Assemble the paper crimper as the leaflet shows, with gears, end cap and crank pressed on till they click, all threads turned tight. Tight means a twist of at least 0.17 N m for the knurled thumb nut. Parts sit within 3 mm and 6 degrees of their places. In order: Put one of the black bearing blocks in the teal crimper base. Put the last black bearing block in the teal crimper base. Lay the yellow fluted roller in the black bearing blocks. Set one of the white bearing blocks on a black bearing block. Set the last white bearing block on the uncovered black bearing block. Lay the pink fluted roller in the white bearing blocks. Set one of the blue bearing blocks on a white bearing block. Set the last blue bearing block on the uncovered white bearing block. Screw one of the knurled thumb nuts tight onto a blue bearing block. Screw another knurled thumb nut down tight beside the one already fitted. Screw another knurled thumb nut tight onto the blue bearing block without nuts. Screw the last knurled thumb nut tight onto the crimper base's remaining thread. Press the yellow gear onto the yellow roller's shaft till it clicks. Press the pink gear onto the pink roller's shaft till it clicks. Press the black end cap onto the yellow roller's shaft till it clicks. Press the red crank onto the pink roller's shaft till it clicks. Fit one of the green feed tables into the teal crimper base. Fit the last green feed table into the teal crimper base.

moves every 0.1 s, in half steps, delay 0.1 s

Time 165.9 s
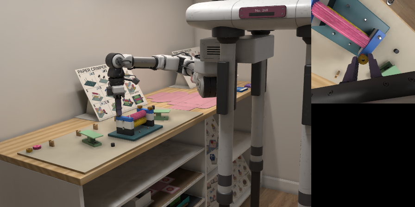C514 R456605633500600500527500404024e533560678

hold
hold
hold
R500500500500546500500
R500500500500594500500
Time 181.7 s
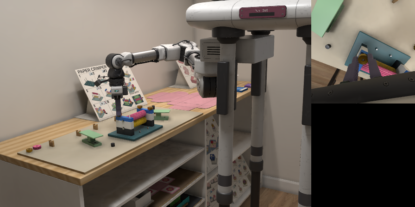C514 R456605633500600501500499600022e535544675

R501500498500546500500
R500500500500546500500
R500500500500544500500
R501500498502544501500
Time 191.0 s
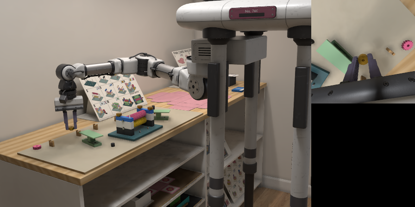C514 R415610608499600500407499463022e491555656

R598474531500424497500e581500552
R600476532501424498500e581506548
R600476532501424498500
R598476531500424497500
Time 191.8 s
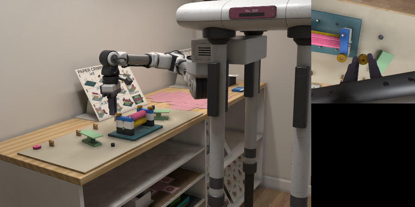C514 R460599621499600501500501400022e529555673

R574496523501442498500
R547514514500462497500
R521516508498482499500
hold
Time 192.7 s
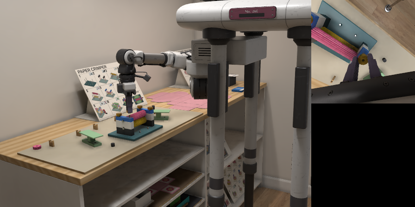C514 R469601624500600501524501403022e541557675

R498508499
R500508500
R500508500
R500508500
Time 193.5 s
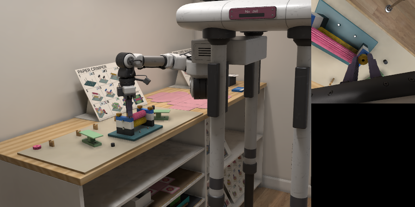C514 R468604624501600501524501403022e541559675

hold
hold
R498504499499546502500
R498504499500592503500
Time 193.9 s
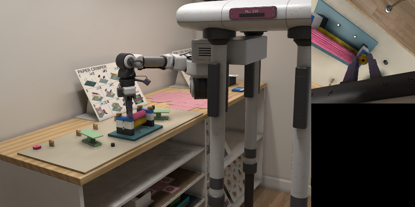C514 R469605624500600501502501400022e541558675

R500504500502612501500
R500504500500614500500
R500504500500614500500
R500504500500614500500
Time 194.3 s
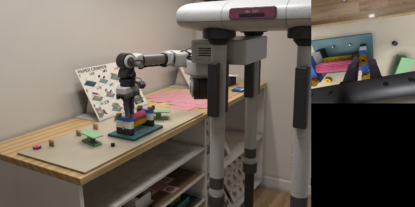C514 R469605624500600501435501424022e543552674

R500504500500614500500
R500504500502614501500
R500504500502614501500
R500504500500614500500
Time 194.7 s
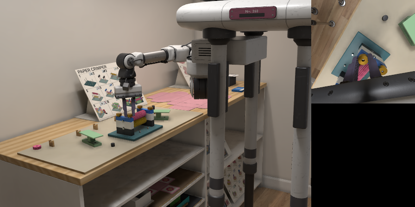C514 R468605624500600501400500508022e544544672

R500504500500614500500
R500504500501614498500
R500504500500614500500e500492497
R500504500502614501500e500500500
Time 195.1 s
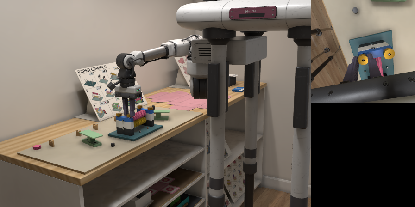C514 R468605624500600500439500579022e545538671

R500504500500614500500e500492497
R500504500500614500500e500500500
R500504500501614498500e498496499
R500504500500614500500e500508503
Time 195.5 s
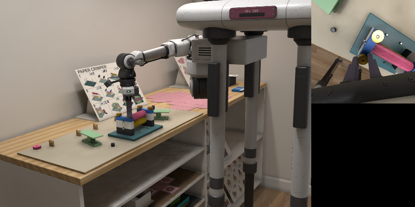C514 R468605624500600500508500600022e545538670

R500504500502614501500e497504500
R500504500501614498500e496504502
R500504500500614500500e497504500
R500502500500614500500e501496498
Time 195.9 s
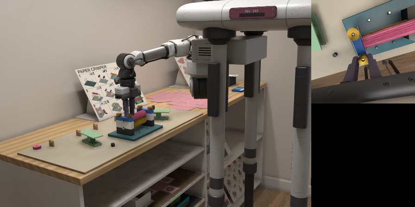C514 R468605624500600501579500561022e545539671

R500502500501614498500e496504502
R500504500501614498515
R500502500500614500500e500476490
R500502500502606501500e501478491
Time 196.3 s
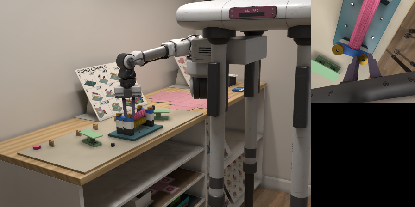C514 R468605624500600501596500471022e545536670

R500502500501566498500e497496498
R500502500500524500500
hold
hold
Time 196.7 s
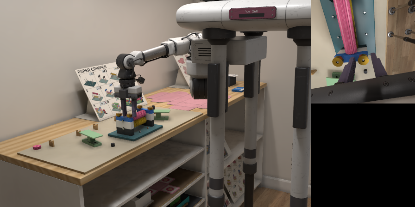C514 R468605624500600501588501453037e545535669

hold
hold
R500500500501452498500
R500500500500404500500
R498500499498386499500
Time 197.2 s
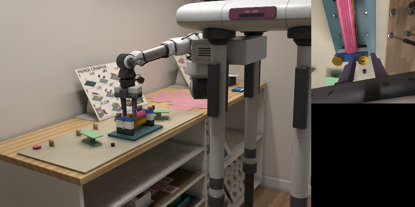C514 R468605624500600501599500486037e545539671

R500498500498386499500e494542513
R500498500500386500500
R500500500500386500500
R501500498500384500500
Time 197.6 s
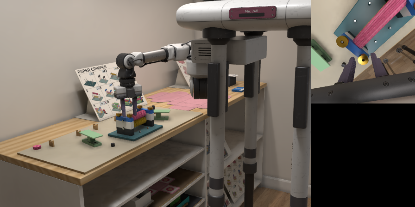C514 R468605624500600501583500556037e544547673

R498500499500384500500e491542509
R500500500500386500500
R500500500500386500500
R500500500500386500500
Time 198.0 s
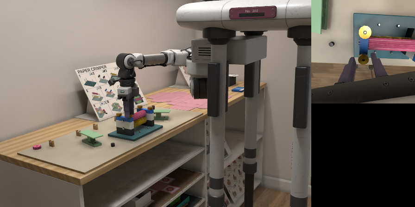C514 R468605624500600501512499599037e542555674

R500500500498384499500
R500500500498384499500
R500500500500386500500e500500500
R500500500500386500500e503488500
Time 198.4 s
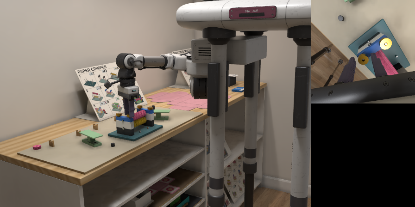C514 R468605624500600500433500574037e541559675

R500500500500386500500
R500500500500386500500e497510500
R500500500500384500500e501490498
R500500500500384500500
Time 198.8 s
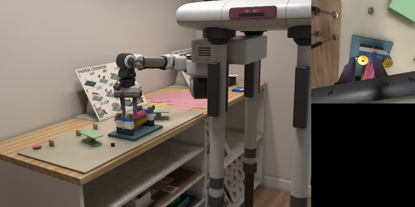C514 R468605624500600501401500487037e541558675

R500500500498386499500
R500500500498386499500e498496499
R500500500500386500500e500486497
R502500501500386500500
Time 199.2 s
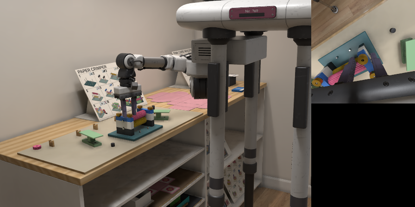C514 R468605624500600501436500424037e541558675

R500500500500384500463e497510500
R499500502500384500500
R500500500500392500500
R500502500500432500500
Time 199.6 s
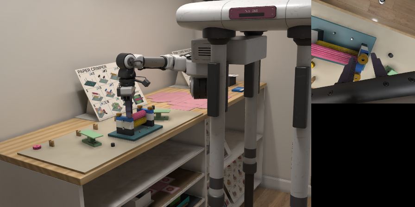C514 R468605624500600501524501403035e541562675

R500502500
hold
hold
hold
hold
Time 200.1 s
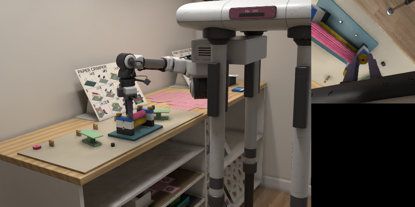C514 R468605624500600501534501406022e540563675

R500500500500546500500
R500500500500592500500
R500500500500612500500
R500500500500612500500
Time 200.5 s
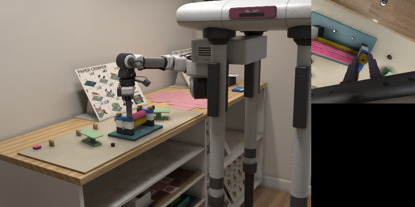C514 R468605624500600501481501402022e541559675

R500500500500612500500
R501500498500614500500
R501500498500614500500
R501500498500612500500
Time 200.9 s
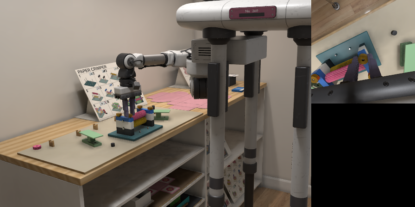C514 R468605624500600501414500449022e543552674

R501502498500612500500
R501502498500612500500e505456489
R500502497501612498500
R498502499501612498500
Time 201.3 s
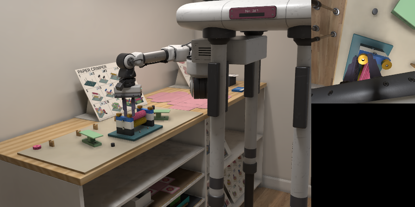C514 R468605624500600501408500539022e544543672

R498502499500614500500
R498502499502614501500e503474492
R498502499502612501500e500498500
R498502499500612500500
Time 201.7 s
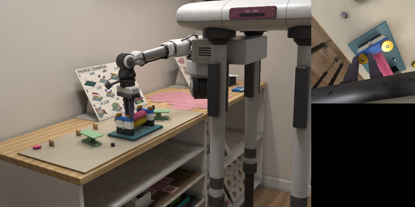C514 R468605624500600501467499594022e545538671

R498502499502612501500e499504502
R498502499502612501500e500506503
R498502499500612500500e503494500
R498502499502614501500e497502500
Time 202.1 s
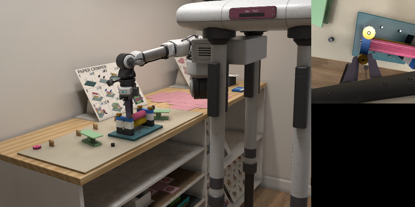C514 R468605624500600501538499592022e545537670

R498502499502614501500
R500502500502612501500e500508503
R500502500502612501500e499504502
R500502500500612500500e499506502
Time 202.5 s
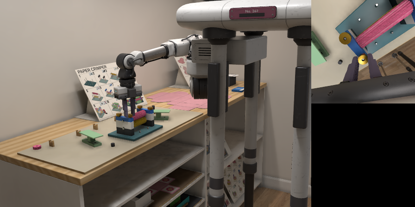C514 R468605624500600501594500533022e545538670

R500502500500614500500e497504500
R500502500500610500515
R500502500500588500500
R500502500502562501500
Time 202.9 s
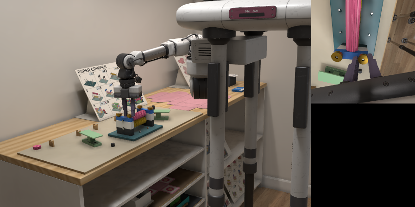C514 R468605624500600501591500458022e545535669

R500502500502532501500
R500502500500510500500
hold
R500498500500500500500
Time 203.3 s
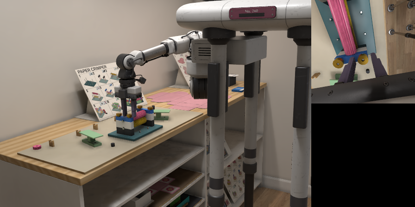C514 R468605624500600501584500446037e545533669

hold
hold
hold
R500500500500452500500e497526510
R500500500500404500500
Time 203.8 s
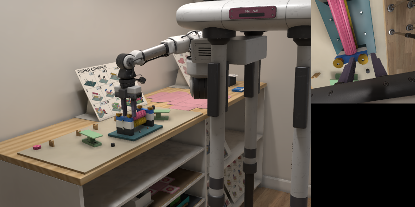C514 R468605624500600501586501449037e545535669

R500500500500384500500
R500500500500384500500
R500500500500384500500
R500500500500384500500e493542510
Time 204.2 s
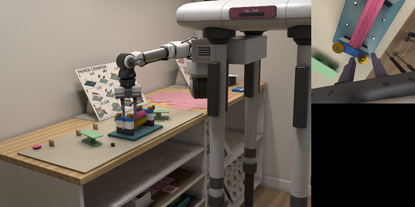C514 R468605624500600501595500530037e544544672

R500500500501382498500
R500500500500382500500
R500500500498384499500
R500502500498384499500
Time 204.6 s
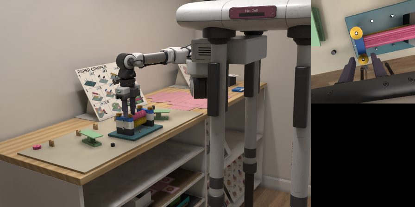C514 R468605624500600501528499596037e543552674

R500500500500384500500e492536504
R500500500500384500500
R500500500500384500500
R500500500500382500500e497508500
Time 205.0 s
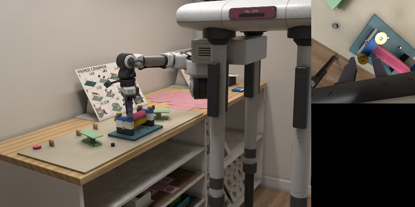C514 R468605624500600501455499589037e541559675

R500500500500382500500e501490498
R500500500500384500500
R500500500498384499500
R500500500498384499500e498494499
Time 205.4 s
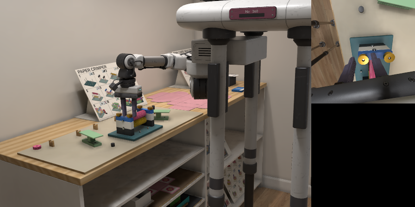C514 R468605624500600501403500523037e541560675

R499500502500384500500
R502500501500384500500
R500502500500382500500e501492498
R500500500500382500500e502480497
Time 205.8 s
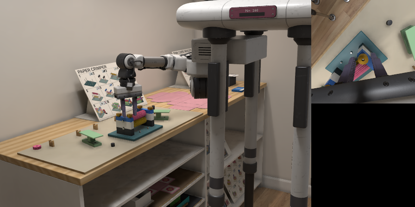C514 R468605624500600501426500432037e541559675

R500498500500384500500
R500500500498384499463
R500502500501384498500
R500500500500392500500
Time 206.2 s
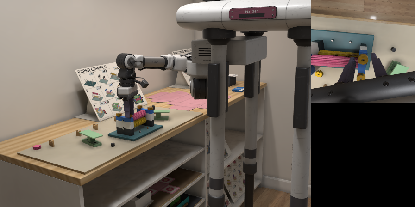C514 R468605624500600501493501400036e540562675

R500500500500432500500
R500500500500474500500
hold
hold
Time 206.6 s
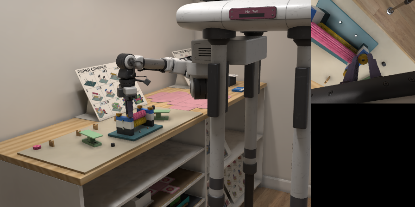C514 R468605624500600501534501406022e540564675

hold
hold
R500500500500546500500e506476499
R500500500500594500500e515436496
R500500500500612500500
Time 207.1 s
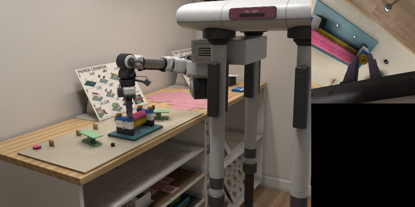C514 R468605624500600501501501400022e542558675

R500500500500612500500
R500500500500612500500
R500500500500612500500
R500500500500614500500
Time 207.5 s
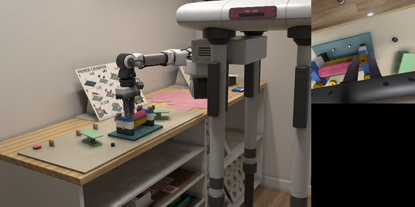C514 R468605624500600500420500440022e543550674

R500500500501614498500e502472494
R500500500503612500500
R500500500502612501500e503472492
R500500500500612500500
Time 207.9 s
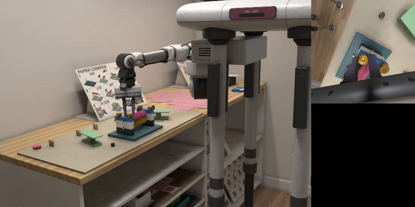C514 R468605624500600501402500519022e544544672

R500500500500614500500
R500500500500614500500
R500500500502612501500e501476491
R500500500502612501500e502502501
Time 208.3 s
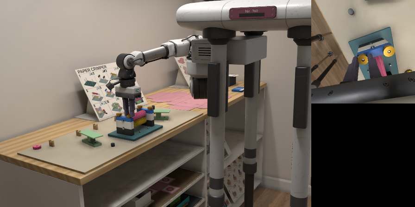C514 R468605624500600500440500580022e545537670

R500500500500612500500e500508503
R500500500500612500500e498498499
R500500500502614501500e497504500
R500500500503614500500
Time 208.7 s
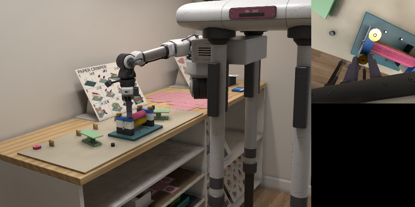C514 R468605624500600501519500598022e545538671

R500500500501612498500e496506502
R500500500500612500500e499506502
R500500500500612500500e500492497
R500500500502614501500e498498499
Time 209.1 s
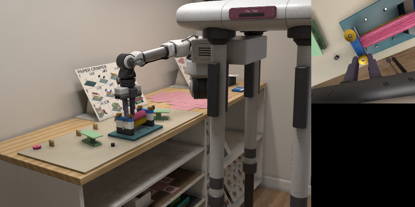C514 R468605624500600501591500542022e545537670

R500500500503614500500
R500500500500612500500e497506500
R500500500500608500515e496510502
R500500500500588500500
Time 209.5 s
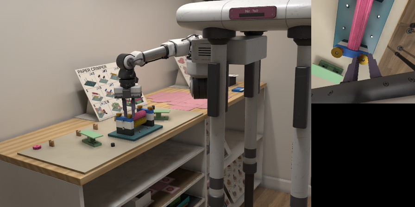C514 R468605624500600501596500472022e545538670

R500500500500562500500
R500500500500532500500
hold
R500500500500502500500
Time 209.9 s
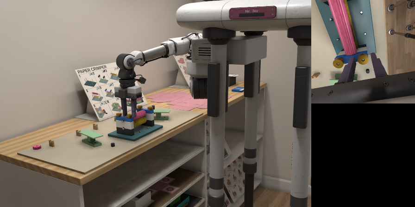C514 R468605624500600501584500446037e545536670

hold
hold
hold
R500500500500450500500
R500500500500402500500
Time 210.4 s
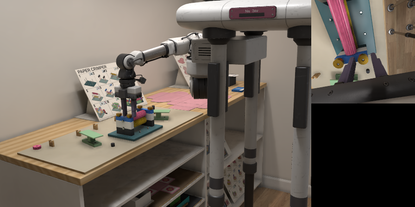C514 R468605624500600501586500448037e545537670

R500500500500384500500e495544514
R500500500500384500500
R500500500500384500500
R501500498500384500500
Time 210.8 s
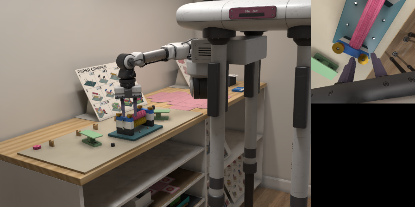C514 R468605624500600501595500530037e544545673

R500500500500382500500e493538507
R500500500500382500500
R500500500500384497500
R500500500501384498500
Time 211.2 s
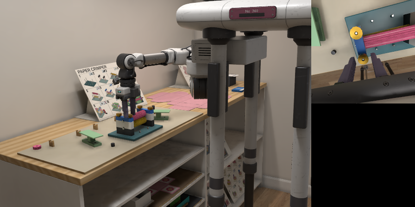C514 R469605624500600501528499596037e543553674

R498500499500384500500e494534505
R500500500498382499500
R500500500498382499500
R500500500500384500500e500500500
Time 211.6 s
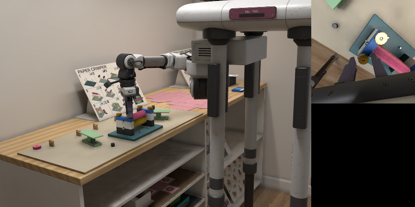C514 R468605624500600501445500583037e541560675

R500500500500384500500e504490501
R500500500500384500500
R500502500498384499500e497508500
R500502500498382499500e503490500
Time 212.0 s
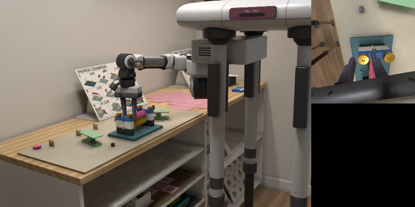C514 R468605624500600501403500523037e541560675

R500500500500382500500
R500500500500384500500
R500500500498384499500e503492500
R500500500498384499500
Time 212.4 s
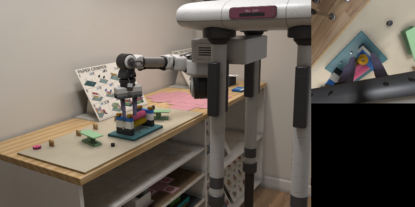C514 R468605624500600501420500440037e541559675

R502498501500382500500
R500500500500382500463e497508500
R499500502500384500500
R500500500500392500500
